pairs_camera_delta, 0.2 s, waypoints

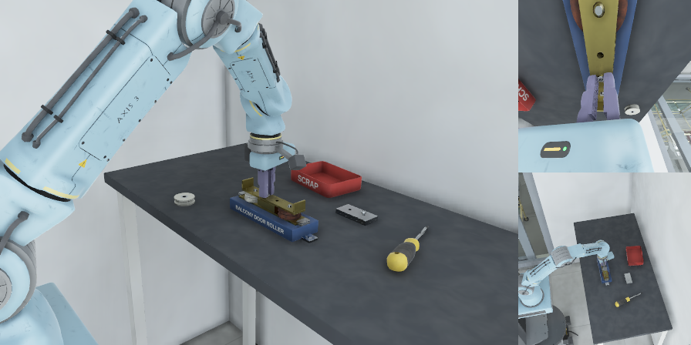R 12 37 947, 0 94 34, -62 26 -74, 9. Base. Camera 412, 1 -94 -33

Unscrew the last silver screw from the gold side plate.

position x=+2 y=-1 z=-2 rotation rx=+0.2 ry=-25.2 rz=-8.9 grip=-9 | base forward=+0 left=+0 turn_left=+0.0
